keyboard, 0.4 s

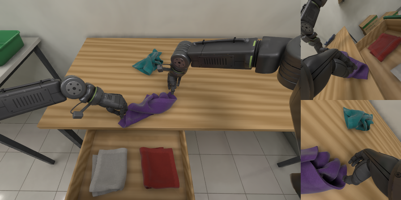R 97 473 426, 2 93 -37, -4 37 93, 38, tips 13 14 104, 18 64 105, 4 65 106, -11 65 102, -23 66 92. L -114 471 289, 15 99 1, -99 15 -7, 0, tips 12 -43 100, 22 -40 105, 3 -39 105, -10 -42 102, -23 -44 92. Base. Head 0 52. Camera 1323, 0 79 61, 100 0 0

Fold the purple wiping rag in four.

R> d1 f20 s6
